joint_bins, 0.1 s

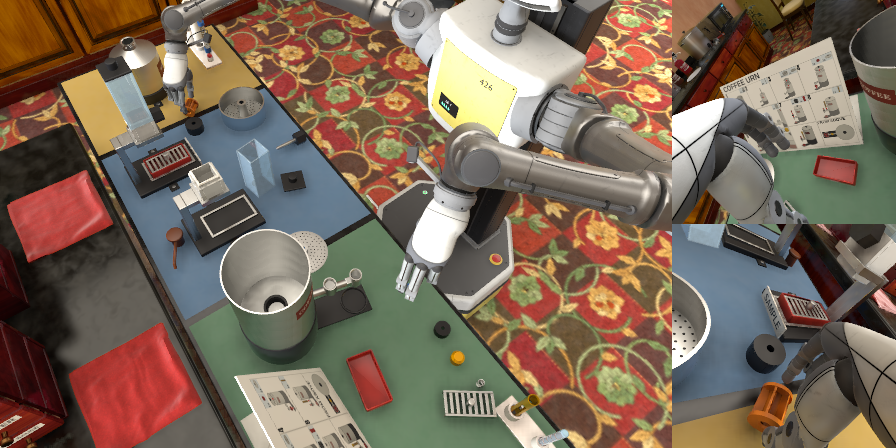R joints 54 85 -65 62 134 -60 -67, 601 -650 44, 0 0 -100, 72 69 0, 34, tips 13 16 134, 16 86 135, 7 47 80, -11 43 72. L joints 118 81 -92 110 -95 86 -102, 562 277 334, 0 0 -100, -89 -45 0, 72, tips 11 -7 134, 25 -95 135, 7 -95 135, -11 -43 71. Torso joints 594. Base. Camera 900 487 1076, -32 -42 -85, -79 61 0

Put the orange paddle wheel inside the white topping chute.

128 128 128 128 128 128 128 55 129 131 128 128 125 128 128 128 128 128 128 128 128 128 128 128 128 128 128 177 128 128 128 128 128 128 128 128 128 128 128 128 128 128 128 128
